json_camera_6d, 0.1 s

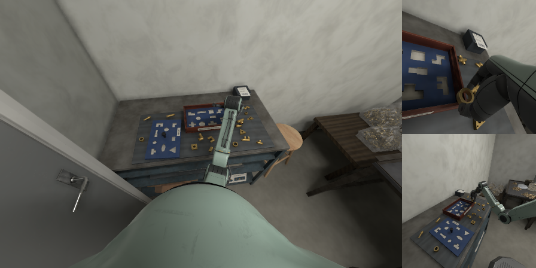R 196 -102 880, 2 59 81, 48 -71 51, 21, tips 20 28 148, 20 83 150, 8 54 76, -13 52 67. Base. Camera 1544, 0 -60 -80
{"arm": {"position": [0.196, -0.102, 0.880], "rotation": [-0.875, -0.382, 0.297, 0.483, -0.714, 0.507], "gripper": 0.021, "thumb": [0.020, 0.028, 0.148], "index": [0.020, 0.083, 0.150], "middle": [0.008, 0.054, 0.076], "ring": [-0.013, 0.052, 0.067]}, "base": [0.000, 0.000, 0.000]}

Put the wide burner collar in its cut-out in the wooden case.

{"arm": {"position": [0.145, -0.106, 0.883], "rotation": [-0.867, -0.399, 0.300, 0.499, -0.704, 0.505], "gripper": 0.006, "thumb": [0.021, 0.041, 0.146], "index": [0.021, 0.071, 0.147], "middle": [0.008, 0.054, 0.076], "ring": [-0.013, 0.052, 0.067]}, "base": [0.000, 0.000, 0.000]}
